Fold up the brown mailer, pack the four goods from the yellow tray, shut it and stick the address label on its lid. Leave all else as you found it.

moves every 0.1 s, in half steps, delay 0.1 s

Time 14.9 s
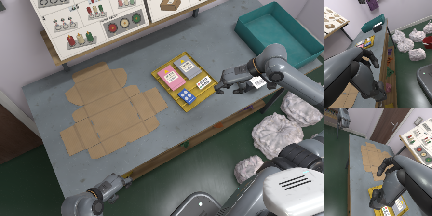C563 R566717375495599488400496502018t517521608i526569609m506544575r487540567e665694339 L469754291522597501443514419018t517478608i526431609m506456575r487460567e472721191

R429582458496456507500t500499500i500499500m500501500r500499500e465468554 Lt500501500i500501500m500499500r500500501
R429582458496458507500t500503500m500500501r500500501 Lt500497500m500500501r500500501
R428582460496460507500t500502500i500500501m500500501r500500501e444504563 Lt500498500i500500501m500500501r500500501
R432580463496462507500t501500500i500502500e434558554 Lt501492498i500507497m500500497r500500497
R430580461496462507500t500501500i500500499e427588543 Lt500499500i500501500m500500499r500500499
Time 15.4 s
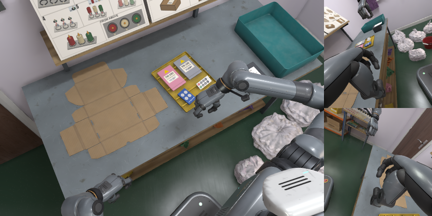C563 R547739364497598481407490464014t517524607i526565609m506544575r487540567e651694355 L469754291522597501443514419013t517476607i526435609m506456575r487460567e472722191

R428582456496462507500t500501500i500502500 Li500497501
R445560467497472503500 Lt499502501m500500502
R475526484499488502500 Lr500500501
hold
hold
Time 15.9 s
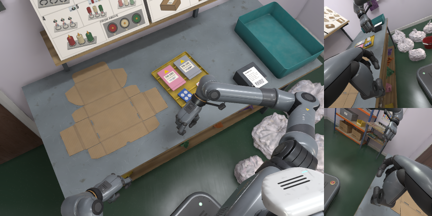C563 R534754356499597478419486443014t518525607i526567609m506544575r487540567e638708360 L469754291523597501443514419013t517474608i526433609m506456575r487460566e472722191

hold
hold
hold
R499500504 L498500499
L500500500
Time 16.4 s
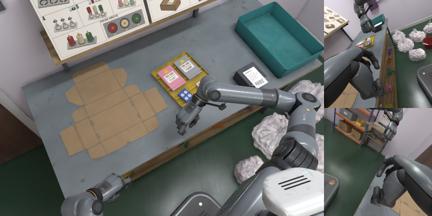C563 R534754356499598478419486444014t518525607i526567609m506544575r487540567e638708360 L469754291523597501443514419013t517474608i526433609m506456575r487460567e472722191

hold
hold
hold
B504500497
B514500491
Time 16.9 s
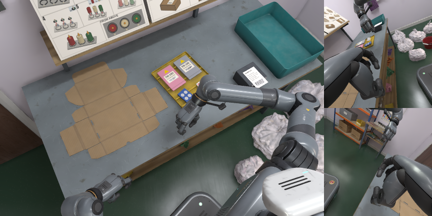C563 R534754357498598478418486444014t518525607i526567609m506544575r487540567e638708360 L469754292522597501442514419013t517474608i526433609m506456575r487460567e471722192

B528500481
B540499472
L493506511 B550498464
B557498460
R502500500 B561498460
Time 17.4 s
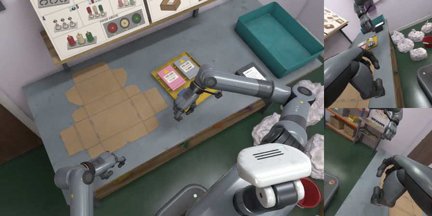C563 R531754378496598478413486453014t518525607i526567609m506544575r487540567e635708369 L459754321523597499434514426013t517474608i526433609m506456575r487460567e451722221

R502500500 B561498460
B557498462
L502498498 B551498466
B540499474
B528499482
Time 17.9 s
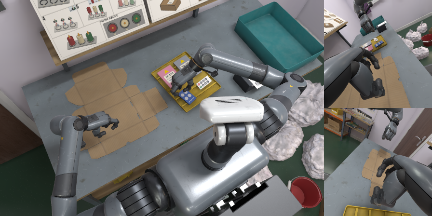C563 R530754405493597479407486465014t518525607i526567609m506544575r487540567e631708382 L451754359522597495425514436013t517474608i526433609m506456575r487460567e429722260

R500496494 B514500491
L500496492
hold
hold
hold
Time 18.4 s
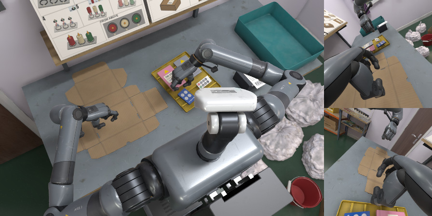C563 R530754408493598479407486467014t518525607i526567609m506544575r487540567e631708384 L450754362522597495424514437013t517474608i526433609m506456575r487460567e427722265

hold
hold
hold
hold
E510501
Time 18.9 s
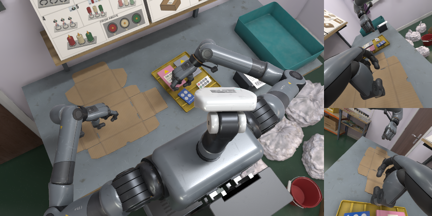C563 R530754408493598479407486467014t518525607i526567609m506544575r487540567e631708384 L450754362522597495424514437013t517474608i526433609m506456575r487460567e427722265

E536505
E569509
E595513
E604514
E590512
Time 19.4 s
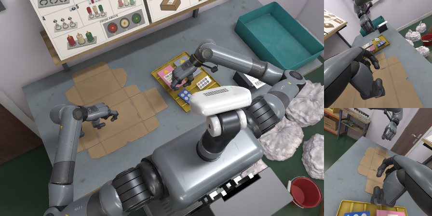C563 R530754408493598479407486467014t518525607i526567609m506544575r487540567e631708384 L450754362522597495424514437013t517474608i526433609m506456575r487460567e427722265

E560508
hold
hold
hold
hold
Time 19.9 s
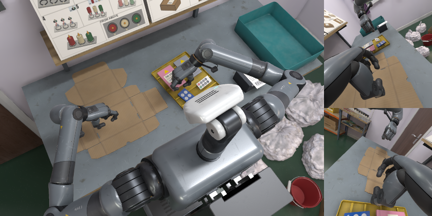C563 R530754408493598479407486467014t518525607i526567609m506544575r487540567e631708384 L450754362522597495424514437013t517474608i526433609m506456575r487460567e427722265

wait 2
R460508473502504501500t500498500i500503500 L456514473503492502500t500502500i500498500
R421516450504510501500t500492500i501508500 L414532448506482506500t500508502i501492500
R402516438506512502500t500489503i501513504 L407542441507482507500t500512503i501487503
R401514436506512502500t499484511i501517512 L424548452506486506500t500516510i501483511
R408518439506512502500t499484515i501515515 L452556471502490504500t500516513i501483515
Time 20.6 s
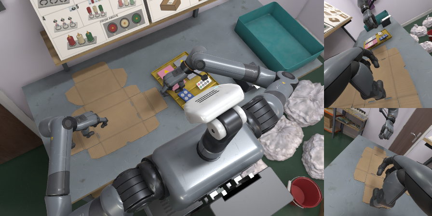C563 R513757398491598482405487473027t517517609i527577611m506544575r487540567e622716387 L434761352518598502430514430027t517483610i527424611m506456575r487460567e431720252

R419522449505510503500t500487512 L479564488501494503500t500514512
R432530457505508503500 L492568497
R447538465503508502500i500502502 L498566499i500499501
R466546475t500499501i500502501 L500542500
R483556486502502501500
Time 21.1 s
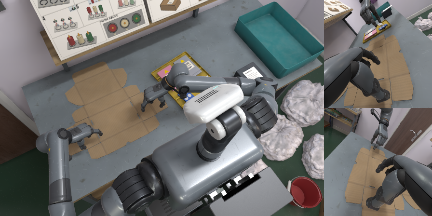C563 R495765387489598486403486480049t517502623i528591625m506544575r487540567e611727387 L429778350517598503433514427050t517499624i528409625m506456575r487460567e434724252

R494560494
R499560497
R500538500
L498500499
hold
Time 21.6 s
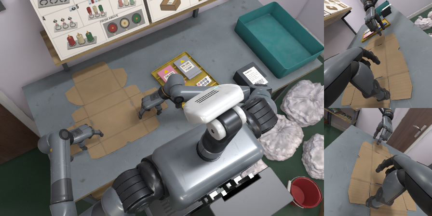C563 R493779386489598487403486481050t517501624i528592625m506544575r487540567e609731384 L429778350517599503433514427050t517499624i528409625m506456575r487460567e434724252

hold
hold
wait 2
R499498497 L501498498
hold
R501500498
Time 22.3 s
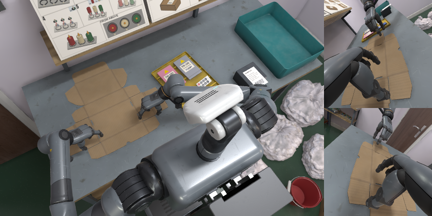C563 R493778385489599487403486481050t517501624i528592625m506544575r487540567e609731384 L429778349517599503433513427050t517499624i528409625m506456575r487460567e434724252

hold
hold
R475502534502504501500 L478504529503500499500
R449506567502508501500 L457508558503498499500
R437508581499510502500 L447510573
R437508583499510502500 L447510573501498498500
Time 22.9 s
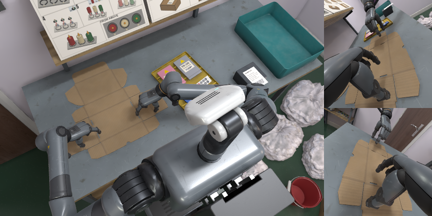C563 R486779394488598488402486484050t517501624i528592625m506544575r487540567e600732388 L423779357517598504433515427050t517499624i528409625m506456575r487460567e431727263

R442506579502510501500 L452508569503498499500
R443504575503510502500 L454506566503498502500
R442504577502510504500 L451506566503498502500
R440506580501510503500 L450508568
R440506580502510501500 L454510563502498501500
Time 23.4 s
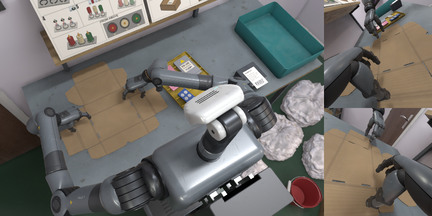C563 R470781416485598489402484493050t517501624i528592625m506544575r487540567e581729393 L410782376518598506434517426050t517499624i528409625m506456575r487460567e427726287

R441506578502510501500 L460512553502496501500
R444506573503510502500 L476518532
R450510565503508502500 L492522512
R467516543502506501500 L499526502502500501500
R485524519 L497526501
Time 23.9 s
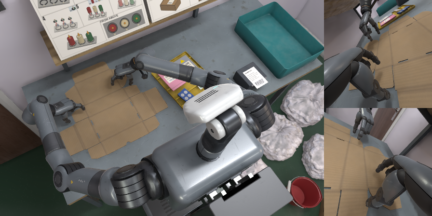C563 R455783436483598491401483501050t517501624i528592625m506544575r487540567e559723395 L403787386518598507435517426050t517499624i528409625m506456575r487460567e428725300

R497530508 L500516500
R501528503 L502504501
R500516500 Lt500499500
R500508500
hold
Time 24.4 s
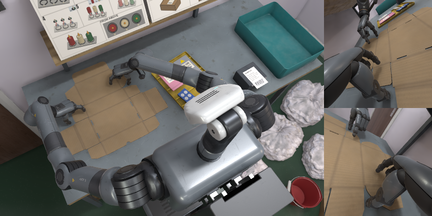C563 R454788437483598491401483502051t517501624i528592625m506544575r487540567e555722393 L403790386518598507435517426051t517500623i528409625m506456575r487460567e429725301

hold
R492504487 L514502497t500498500
R481502471 L525500495
R481502461 L514500483
R486502460t501502500 L498500470
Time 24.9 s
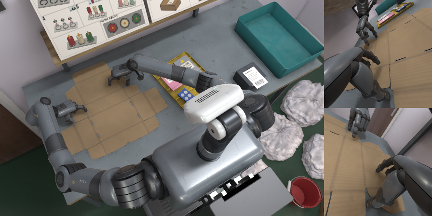C563 R451788434483598492401484502051t516500624i528592625m506544575r487540567e555724392 L406790385518598507435517426049t517499623i528409625m506456575r487460567e429727297

R488500453t502502500 L488500456
R487500448 L485500450t500501500
R488500453 L488500453
R489502462t503501500 L491502463
R495502475 L494502477
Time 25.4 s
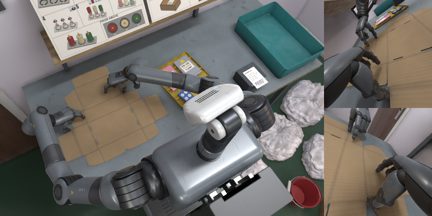C563 R448788422483598492401483501050t516501623i528592625m506544575r487540567e558728390 L403790374518598508435517426049t516498623i528409625m506456575r487460567e428727287

R497498486 L496498488t501502500
R504482498 L498482496
R511466502t501501500i500498499 L499464494t501499499i500504497
R528464487500496500500t499501500i499493492 L509464475498504499500t500493494i499510489e490486465
R542474466498490499500i499489486 L525474452497508501500t500486485i499513485
